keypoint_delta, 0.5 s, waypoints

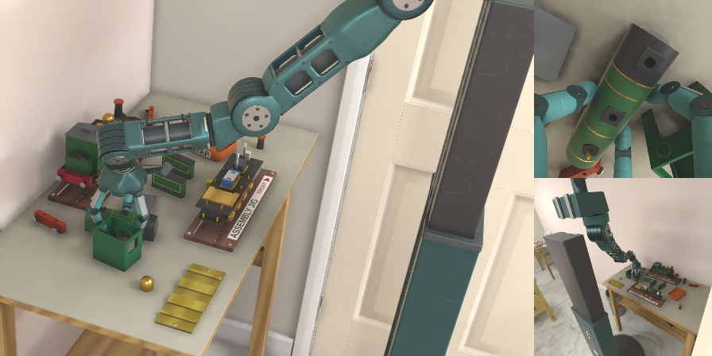R -184 980 1352, 0 100 0, -9 0 -100, 50, tips 0 -37 152, 27 16 151, -28 16 151. Base. Camera 1013, 7 52 85, 99 -12 0

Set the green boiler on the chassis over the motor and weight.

R527471505474498489446494527t500519494i489487495m512486494 B500500500
